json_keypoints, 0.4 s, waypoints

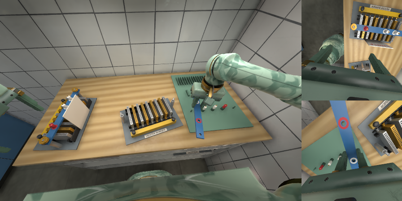R 402 -256 122, 0 0 -100, 29 96 0, 27. L 301 343 248, 1 0 -100, 98 -18 1, 110. Base. Camera 152 -7 516, 61 -6 -79, -10 -100 0
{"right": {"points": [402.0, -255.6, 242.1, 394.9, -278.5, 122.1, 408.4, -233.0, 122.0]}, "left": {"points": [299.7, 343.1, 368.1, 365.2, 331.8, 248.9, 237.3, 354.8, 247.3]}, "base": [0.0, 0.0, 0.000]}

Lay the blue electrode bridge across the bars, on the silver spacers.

{"right": {"points": [411.3, -194.2, 258.8, 414.2, -203.5, 138.8, 407.7, -184.6, 138.9]}, "left": {"points": [299.6, 343.1, 367.6, 365.4, 331.7, 248.5, 237.5, 354.6, 246.6]}, "base": [0.3, 0.0, 0.000]}
